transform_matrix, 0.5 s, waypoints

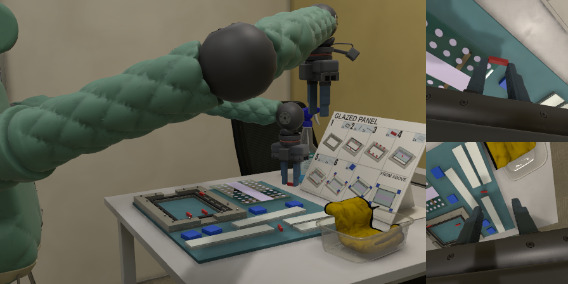R 844 -191 334, 0 0 -100, -3 -100 0, 46. L 929 119 70, 1 0 -100, 55 -84 0, 29. Camera 233 -1226 476, 31 93 -18, 95 -32 -3
right matrix: 1.000 -0.030 0.004 0.844 -0.030 -1.000 -0.001 -0.191 0.004 0.000 -1.000 0.334; gripper: 0.046
left matrix: 0.835 0.550 0.006 0.929 0.550 -0.835 -0.001 0.119 0.004 0.004 -1.000 0.070; gripper: 0.029

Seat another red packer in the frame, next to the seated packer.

right matrix: 1.000 -0.030 0.004 0.844 -0.030 -1.000 -0.001 -0.191 0.004 0.001 -1.000 0.334
left matrix: 0.968 0.250 0.002 0.728 0.250 -0.968 -0.001 0.151 0.002 0.001 -1.000 0.088; gripper: 0.023
